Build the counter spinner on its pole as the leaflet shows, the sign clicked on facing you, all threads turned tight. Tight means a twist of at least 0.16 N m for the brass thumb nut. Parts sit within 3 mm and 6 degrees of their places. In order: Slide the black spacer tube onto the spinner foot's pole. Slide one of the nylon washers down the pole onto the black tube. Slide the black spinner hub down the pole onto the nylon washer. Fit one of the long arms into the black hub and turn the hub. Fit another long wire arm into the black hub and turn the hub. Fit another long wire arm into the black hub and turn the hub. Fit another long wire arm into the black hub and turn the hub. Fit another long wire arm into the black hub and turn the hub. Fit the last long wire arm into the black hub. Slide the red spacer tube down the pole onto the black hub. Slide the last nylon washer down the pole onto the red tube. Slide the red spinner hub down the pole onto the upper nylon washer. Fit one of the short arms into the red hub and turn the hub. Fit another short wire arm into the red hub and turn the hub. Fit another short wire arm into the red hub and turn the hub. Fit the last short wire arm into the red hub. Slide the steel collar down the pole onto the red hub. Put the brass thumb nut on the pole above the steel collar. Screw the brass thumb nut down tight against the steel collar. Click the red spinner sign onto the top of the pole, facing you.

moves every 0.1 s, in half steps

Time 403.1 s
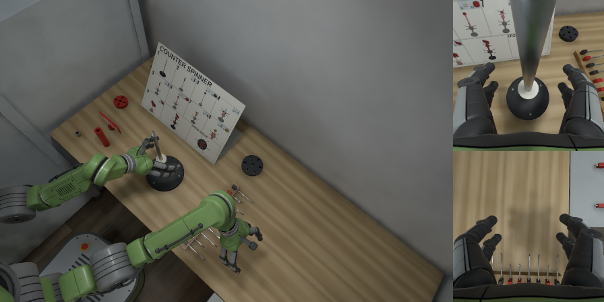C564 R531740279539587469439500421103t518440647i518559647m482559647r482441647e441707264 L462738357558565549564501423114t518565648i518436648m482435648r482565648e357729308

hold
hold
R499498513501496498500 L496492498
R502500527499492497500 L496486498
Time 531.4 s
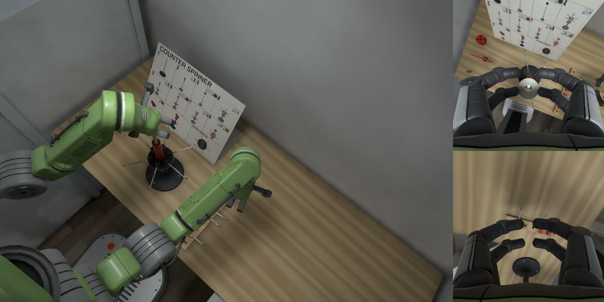C564 R528735321508600496461500408012t518486631i518514631m482514630r482486630e466683272 L461685359513589543594503466023t518520631i518481630m482477631r482523632e390670311

L497516501
L496522498
L496530498
L496534498
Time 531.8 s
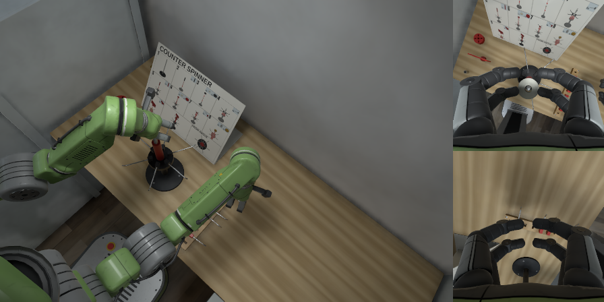C564 R528735321508600496461500408012t518486631i518514631m482514630r482486630e466683272 L460691359513589543594503466023t518520631i518481630m482477631r482523632e390673311

L498536499
L498542499
L496548498
L496548500
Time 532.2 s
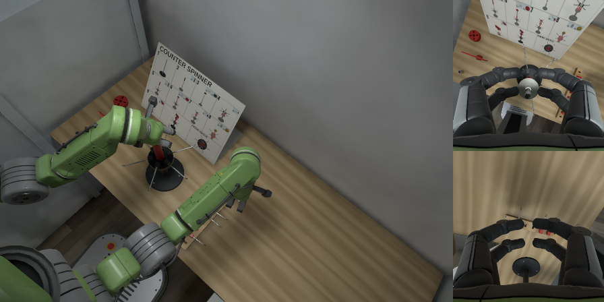C564 R528735321508600496461500408012t518486631i518514631m482514630r482486630e466683272 L461699359513589543594503466023t518520631i518481630m482477631r482523632e388679310

L496542500
L496528498
L496512498
L496504498
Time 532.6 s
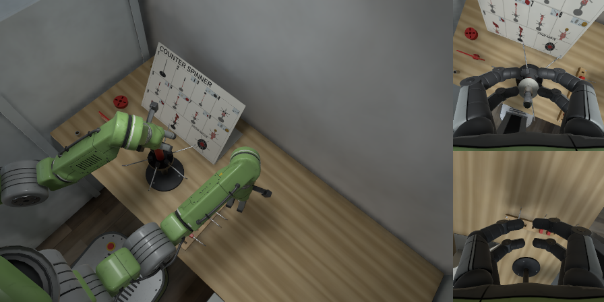C564 R528735321508600496461500408012t518486631i518514631m482514630r482486630e466683272 L461705359513589543594503466023t518520631i518481630m482477631r482523632e386682310

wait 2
Lm500503499r500497499
Lt500506506i500493506m500497505r500502505
Lt500521514i500477515m500481514r500519514
Lt500541516i500458517m500460516r500539516
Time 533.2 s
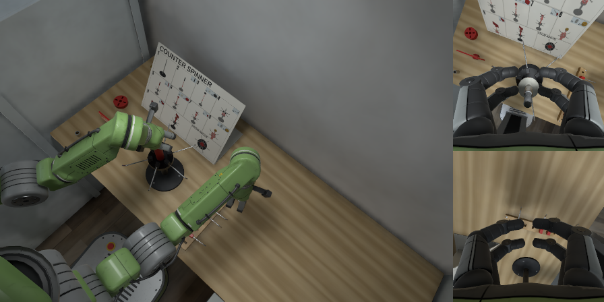C564 R528735321508600496461500408012t518486631i518514631m482514630r482486630e466683272 L460705359513589543594503466029t518523634i518477633m482476634r482524634e386683310

Lt500543510i500453510m500454510r500546510
Lt500529503i500467502
Lt500517498i500483498m500484498r500516498
hold
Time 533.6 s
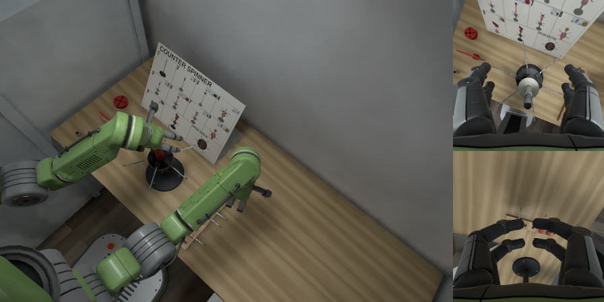C564 R528735321508600496461500408012t518486631i518514631m482514630r482486630e467683272 L461706359513589543594503466126t518569648i518428647m482428647r482573647e386683310

hold
L498492499t500496500i500503500m500502500r500498500
L498486499t500487500i500509500m500508500r500492500
L497474497t500487500i500512500m500512500r500489500
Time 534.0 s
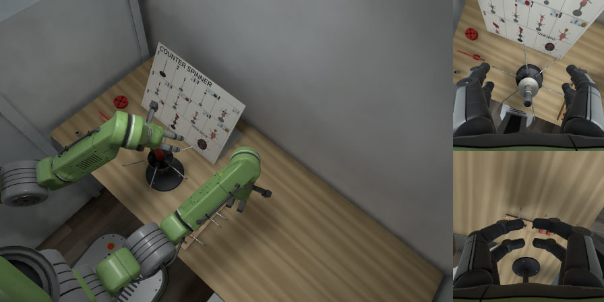C564 R528735321508600496461500408012t518486631i518514631m482514630r482486630e466683272 L461704359513589543594503466122t518568647i518430647m482430647r482570647e386682310

L495466496t500490500i500511500m500511500r500489500
L494460504496500498500t500494500i500511500m500511500r500490500
L491460516494500498500t500496500i500511500m500511500r500490500
L488472540491498496500t500496500i500511500m500511500r500490500
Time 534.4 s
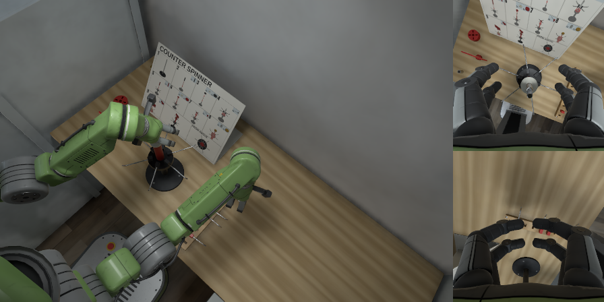C564 R528735321508600496461500408012t518486631i518514631m482514630r482486630e466683272 L460697360514590541594501466097t518557647i518444647m482444647r482557647e388678311

L482492564485496494500t500495500i500510500m500510500r500490500
L474512585483496493500t500493500i500504500m500504500r500497500
L464532593485494494500t500492500i500503500m500504500r500496500
L452546591489494495500t500501500i500505500m500505500r500495500
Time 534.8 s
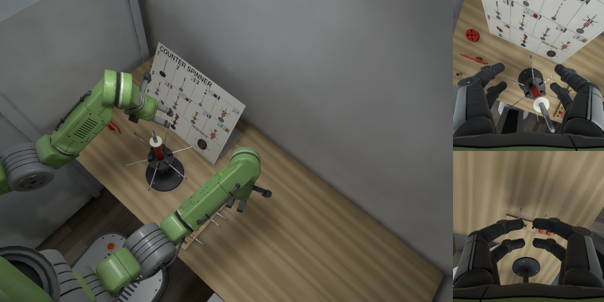C564 R528735321508600496461500408012t518486631i518514631m482514630r482486630e466683272 L455699376516594531595494469081t518550647i518452647m482452647r482549647e388677321

L446554584493492497500t500489500i500524497m500524497r500476497
L440558577497492497500t500499500i500501500m500500499r500498500
L438564572499492497500t500491499i500507499m500507499r500492499
L436568567500492500500t500502500i500488501m500488501r500511501
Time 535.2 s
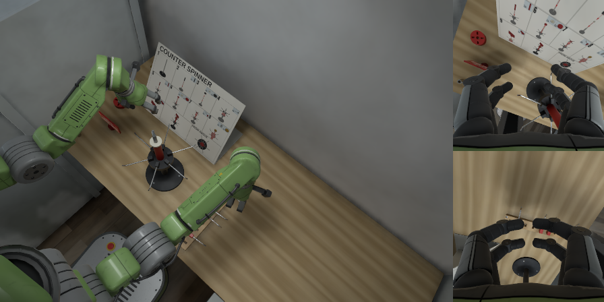C564 R528734321508600496461500408012t518486631i518514631m482514630r482486630e466683272 L444712394516595528596491475067t518545647i518462647m482462646r482539647e382683327

L436570567504490502500i500492500r500507500
L436570567506490502500
L438570563507490503500
L438570561508488501500
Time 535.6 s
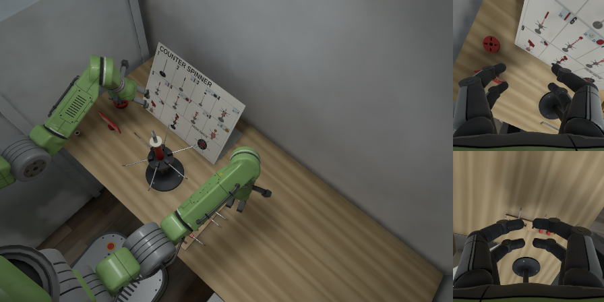C564 R528735321508600496461500408012t518486631i518514631m482514630r482486630e466683272 L431727408513594531598493481075t518546647i518455647m482455647r482545647e377688329

L438572561510488502500
L438572561512488503500
L438572561514488503500
L440574562516488504500
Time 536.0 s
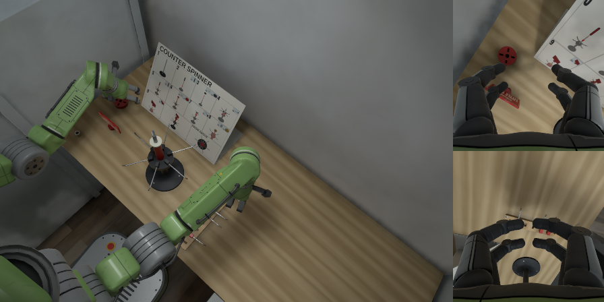C564 R528734321508600496461500408012t518486631i518514631m482514630r482486630e466683272 L418743422508592538599496490076t518546647i518454647m482454647r482546647e373692332

L442572563516488504500
L449564557516488504500
L456552549514490503500
L469536533512494503500
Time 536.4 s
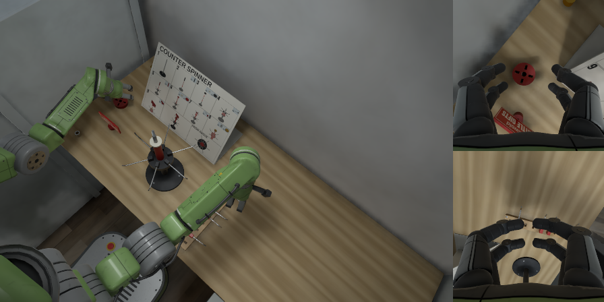C564 R528734321508600496461500408012t518486631i518514631m482514630r482486630e466683272 L407757435502589546600499498076t518546647i518454647m482454647r482546647e372694336

L482522518508496501500
L491510505
hold
L499498497502500501500
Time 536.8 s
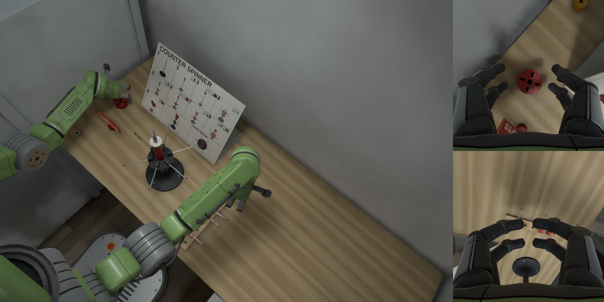C564 R528734321508600496461500408012t518486631i518514631m482514630r482486630e466683272 L404760437500587549600500500076t518546647i518454647m482454647r482546647e372694337

hold
hold
L500506500
L501514503
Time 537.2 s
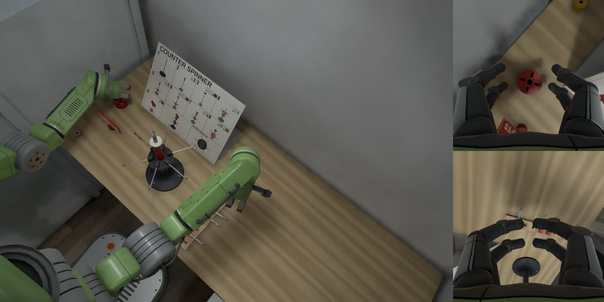C564 R528735321508600496461500408012t518486631i518514631m482514630r482486630e466683272 L404760437500587550600500500076t518546647i518454647m482454647r482546647e372695337

L501526503
L501534503
L501536503
L500530500
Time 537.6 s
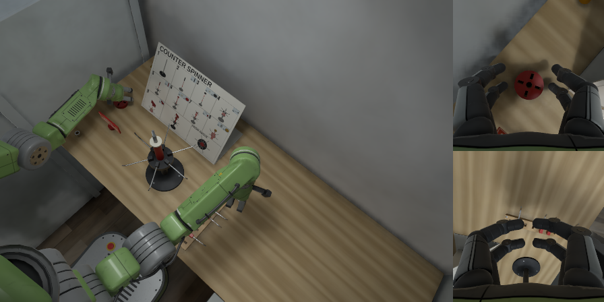C564 R528734321508600496461500408012t518486631i518514631m482514630r482486630e466683272 L405767439500587550600500500076t518546647i518454647m482454647r482546647e373694339

L498518499
L499510497
hold
hold
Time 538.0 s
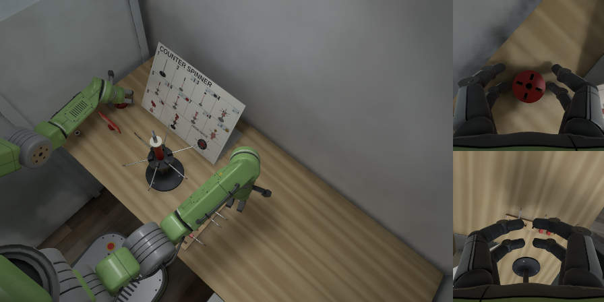C564 R528734321508600496461500408012t518486631i518514631m482514630r482486630e466683272 L405770439500587550600500500076t518546647i518454647m482454647r482546647e373694340

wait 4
L501498498
hold
hold
hold
Lt500495500i500506500m500505500r500495500
Lt500489500i500511500m500511500r500489500
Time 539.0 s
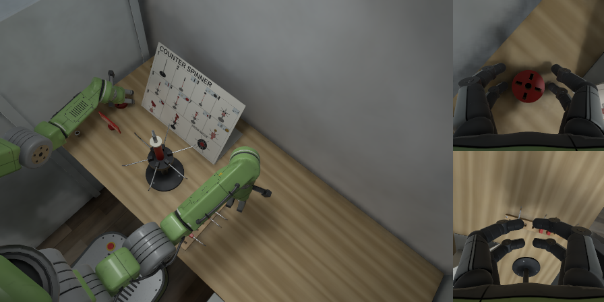C564 R528734321508600496461500408012t518486631i518514631m482514630r482486630e466683272 L405770439500587550600500500071t518543647i518456647m482456647r482544647e373694340

Lt500489500i500512500m500512500r500488500
Lt500491499i500513499m500513499r500487499
Lt500499500i500501500m500501500r500499500
Lt500495499i500506499m500507499r500493499
Lt500500501i500498500m500503500r500497500
Lt500499500m500504500r500496500
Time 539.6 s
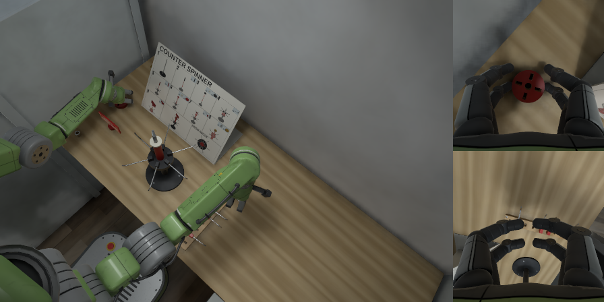C564 R528734321508600496461500408012t518486631i518514631m482514630r482486630e466683272 L405770439500587550600500500048t518532646i518468646m482464647r482536647e373694340

Lt500502500m500504500r500496500
Lm500505500r500495500
Lm500506499r500494499
L498496499
L498488499m500507499r500493499
L499474497
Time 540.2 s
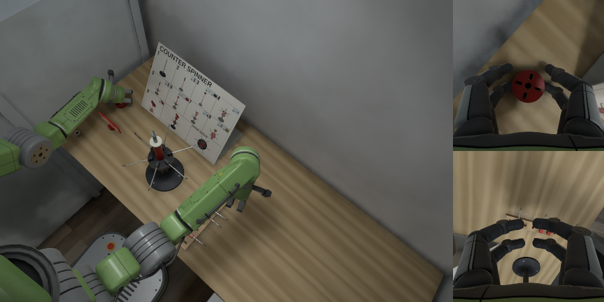C564 R528735321508600496461500408012t518486631i518514631m482514630r482486630e466683272 L405769439500587550600500500051t518534647i518466646m482464647r482536647e373694340

L499456497m500508499r500493499
L499450497r500492499
L498456499
L498474499m500509499r500491499
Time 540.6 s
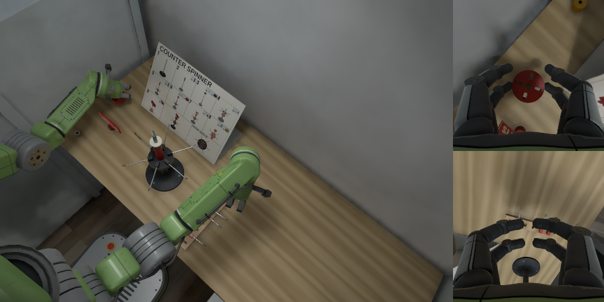C564 R528734321508600496461500408012t518486631i518514631m482514630r482486630e466683272 L405760438500587550600500500051t518534647i518466646m482464647r482536647e372694338

hold
L498496499m500510498r500490498
hold
Lm500511498r500489498
hold
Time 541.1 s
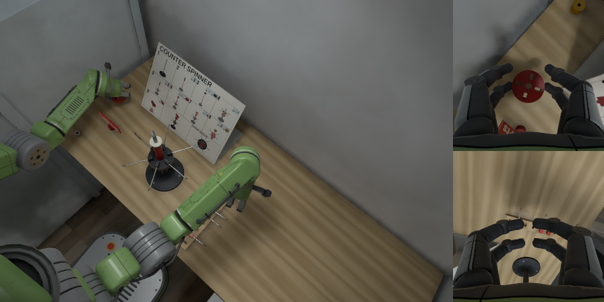C564 R528735321508600496461500408012t518486631i518514631m482514630r482486630e466683272 L405759439500587550600500500051t518534647i518466646m482464647r482536647e372694338

L502494494r500488498
L507486488500502500500m500512498
L514472476500504500500
L525458460500506500500r500487498
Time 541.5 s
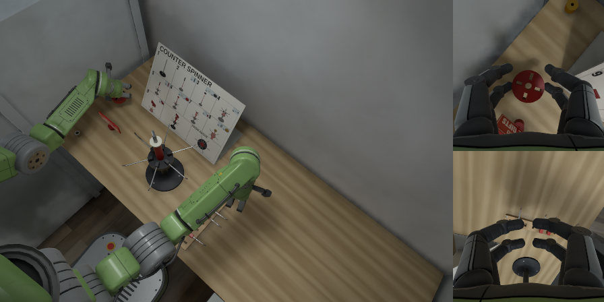C564 R528735321508600496461500408012t518486631i518514631m482514630r482486630e466683272 L407755435501587550600500498051t518534647i518466646m482464647r482536647e372694336

L534442449500508500500m500513498
L540432439498510499500r500486498
L544424436497510501500m500514498
L547422433497510501500
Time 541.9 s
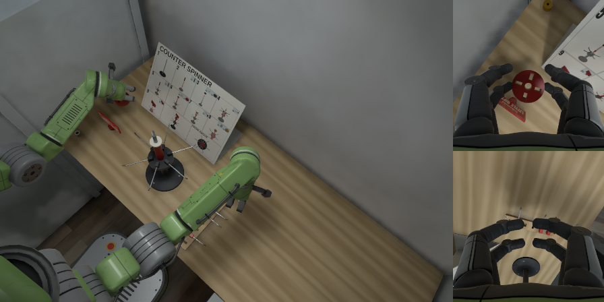C564 R528734321508600496461500408012t518486631i518514631m482514630r482486630e466683272 L416741423505587549600500491051t518534647i518466646m482464647r482536647e372695328

L546424435498510499500r500485498
L546424435498510499500m500515497r500485497
L546424435497512501500
L547422433499512502500r500484497
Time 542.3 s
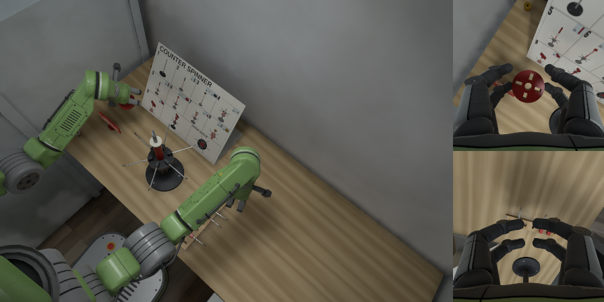C564 R528735321508600496461499408012t518486631i518514631m482514630r482486630e466683272 L426725409508587548598500483052t518534647i518466646m482464647r482535647e373693322

L545424432500510500500m500516497
L545422432498510499500
L544424434497510501500m500517497
L546424435497512501500r500483496
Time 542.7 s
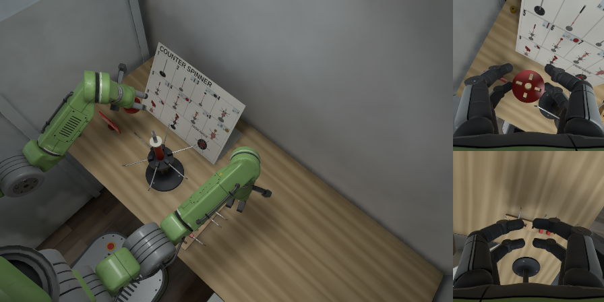C564 R528734321508600496461500408012t518486631i518514631m482514630r482486630e466683272 L435711396512587548597500476052t518534647i518466646m482465647r482535647e376689319

L546424435500512500500
L544422434500510500500m500518497
L545422432500510500500r500482496
L545422432498512499500
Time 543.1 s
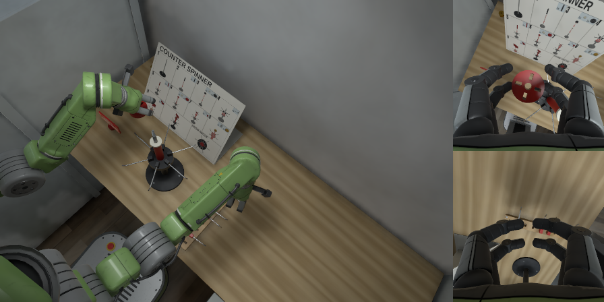C564 R528735321508600496461500408012t518486631i518514631m482514630r482486630e466683272 L446693381516587547595500467052t518534647i518466646m482464647r482535647e381682317

L543428438498510499500m500519496
L537436446500508500500
L527452459500508500500m500520496
L515468474r500481496
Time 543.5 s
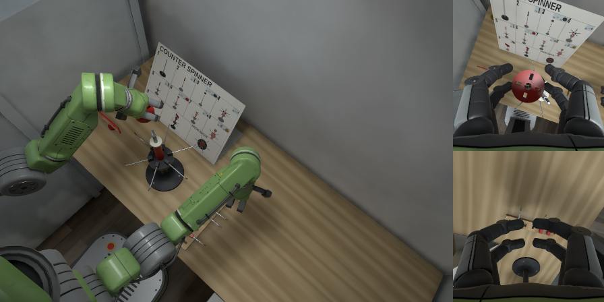C564 R528735321508600496461500408012t518486631i518514631m482514630r482486630e466683272 L454682371519587546593500462052t518534647i518466646m482464647r482535647e386674315

L506482485
Lm500521496
Lr500480496
L496498498m500521495
Lm500522495
